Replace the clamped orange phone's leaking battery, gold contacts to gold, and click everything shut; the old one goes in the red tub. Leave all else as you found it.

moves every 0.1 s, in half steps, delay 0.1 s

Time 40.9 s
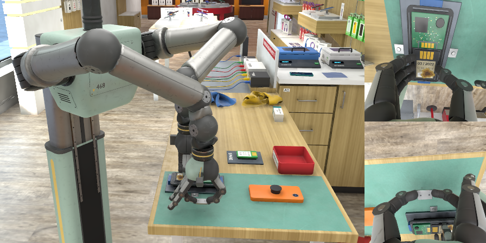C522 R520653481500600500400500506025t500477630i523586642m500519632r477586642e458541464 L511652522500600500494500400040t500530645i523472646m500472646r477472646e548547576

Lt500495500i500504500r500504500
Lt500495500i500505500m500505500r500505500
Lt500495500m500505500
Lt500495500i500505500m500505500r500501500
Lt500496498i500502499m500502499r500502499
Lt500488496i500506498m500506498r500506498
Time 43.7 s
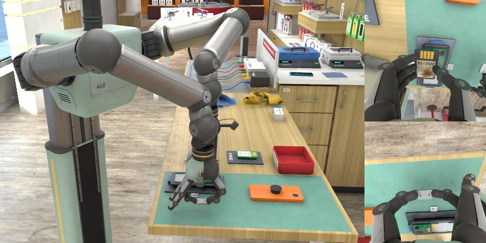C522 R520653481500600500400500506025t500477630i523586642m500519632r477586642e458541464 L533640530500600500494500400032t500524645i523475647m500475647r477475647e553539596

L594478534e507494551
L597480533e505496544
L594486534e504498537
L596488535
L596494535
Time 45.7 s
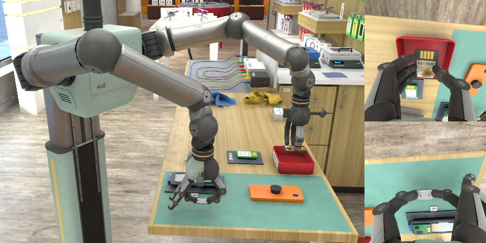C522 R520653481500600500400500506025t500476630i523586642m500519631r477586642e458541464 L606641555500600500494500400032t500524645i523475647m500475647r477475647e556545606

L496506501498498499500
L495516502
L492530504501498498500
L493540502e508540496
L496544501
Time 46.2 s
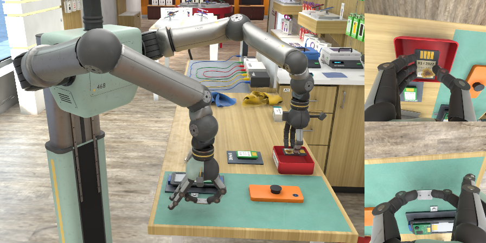C522 R520653481500600500400500506025t500476630i523586642m500519630r477586642e458541464 L606647555500600500495500400032t500524645i523475647m500475647r477475647e557550607

L497542501
L496530499
L496518501
L496510501
L497504501
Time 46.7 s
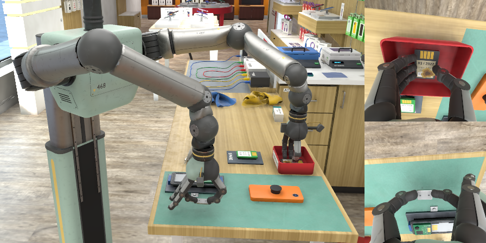C522 R520653481500600500400500506025t500476630i523586642m500519630r477586642e458541464 L606656555500600500495500400032t500524645i523475647m500475647r477475647e558555607

L498500499
hold
hold
Lt500479492
Lt500485495i500508498m500509498r500509498
Lt500496498i500502499m500502499r500502499
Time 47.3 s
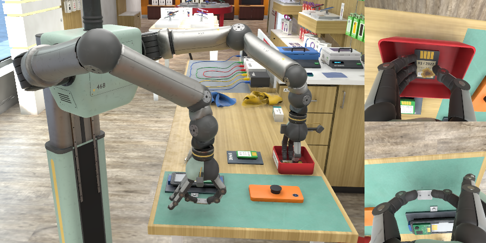C522 R520653481500600500400500506025t500476630i523586642m500519630r477586642e458541464 L606656555500600500495500400032t500525645i523475647m500475647r477475647e558555606

Lt500505500i500497500m500497500r500497500
Lt500506500
Lt500507500i500496500m500496500r500496500
Lt500504500m500496500r500496500
Rt500505498m500493497 Li500497500
L496496501i500499500r500499500
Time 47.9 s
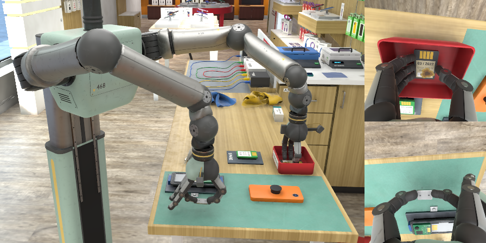C522 R520653481500600500400500506025t500476630i523586642m500519630r477586642e458541464 L606656555500600500495500400042t500531645i523471647m500471647r477471646e558556606

L496486501m500501500r500501500
L496472501t500497500i500502500m500502500
L496450501t500493499i500504500m500504500r500503500
L495434502t500499500i500501500m500501500r500501500
L488432504t500501500
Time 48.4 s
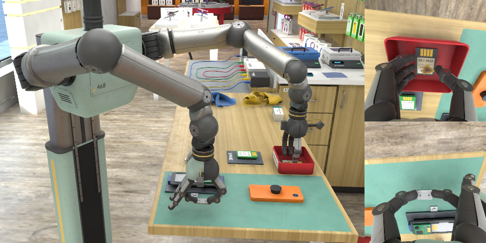C522 R520653481500600500400500506025t500476630i523586642m500519630r477586642e458541464 L606649555501600500495500400037t500528644i523473647m500473646r477472646e558550608

L474438508r500499500
L447446517m500499500
L424456528
L410474531500502500500
L403494533e492496563
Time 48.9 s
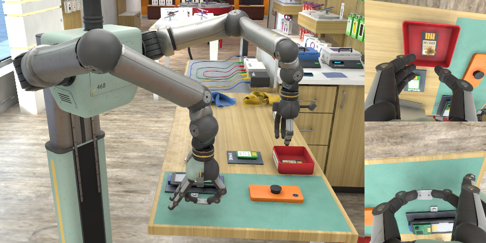C522 R520653481500600500400500506025t500476630i523586642m500519630r477586642e458541464 L593635560501600499495500400040t500529644i523472647m500472647r477472646e556543624

L406518532499502502500e494508553
L413536528501502503500e497516539
L428542523
L443540518
L464534511
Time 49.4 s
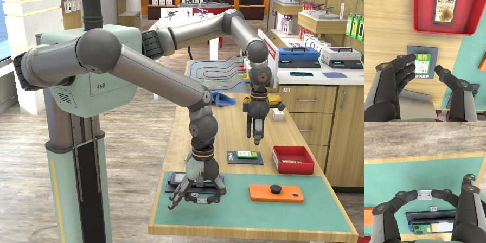C522 R520653481500600500400500506025t500476630i523586642m500519630r477586642e458541464 L571642568501600500493500400040t500529644i523472647m500472647r477471646e554547636

L483528505
L493520502500502500500
L496512501
L496504499
Rm500494498
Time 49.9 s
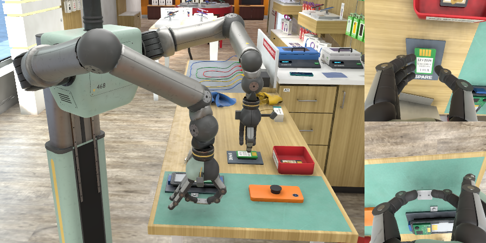C522 R520653481500600500400500506025t500476630i523586642m500519630r477586642e458541464 L568649569500600500493500400040t500529644i523472647m500472647r477471646e555550636

L498498499
hold
hold
L496502501
L495508502500498500500
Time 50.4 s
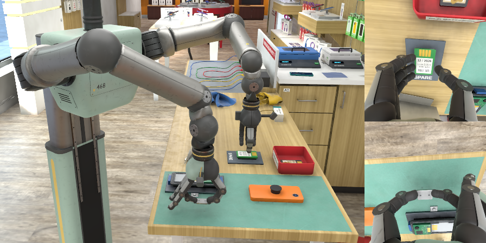C522 R520653481500600500400500506025t500476630i523586642m500519631r477586642e458541464 L568649569500600500493500400040t500529644i523472647m500472647r477471646e555550636

L495514502
L495516502
L495514502
L496512501500498500500
L496510501
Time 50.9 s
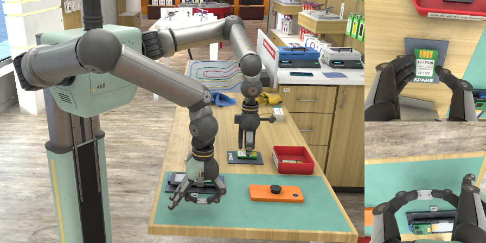C522 R520653481500600500400500506025t500476630i523586642m500519631r477586642e458541464 L567653569500600500494500400040t500529644i523472647m500472647r477471646e555552636

L497506501
hold
Li500499500
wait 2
Lt500497500i500503500m500503500r500503500
Lt500496500i500505500m500504500r500504500
